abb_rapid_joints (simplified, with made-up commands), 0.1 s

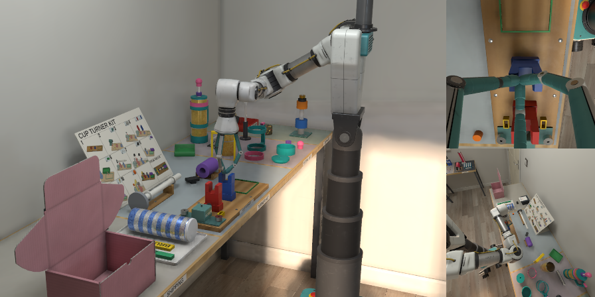R joints 58 13 -86 114 58 -100 -48, 405 99 118, 3 0 -100, -81 58 -2, 0, tips 0 -8 195, 4 1 196, -4 1 197. Torso joints 480. Base. Camera -275 2149 869, 30 -91 -30, -95 -32 0
MoveAbsJ [57.7,13.1,-85.7,113.5,58.0,-99.6,-47.8], v10, fine, tool0;
g_MoveTo 0.0;
Set_thumb [0.0,-7.5,194.7];
Set_index [4.3,0.9,196.5];
Set_middle [-3.8,1.2,196.6];
Set_torso [480.3];
Set_base [0.0,0.0,0.0];

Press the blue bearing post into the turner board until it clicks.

MoveAbsJ [56.0,12.7,-87.4,110.7,56.8,-96.9,-49.3], v150, fine, tool0;
g_MoveTo 4.9;
Set_thumb [0.0,1.7,193.4];
Set_index [-10.2,-5.5,190.1];
Set_middle [10.1,-5.7,190.2];
Set_torso [479.3];
Set_base [0.0,-0.1,0.0];
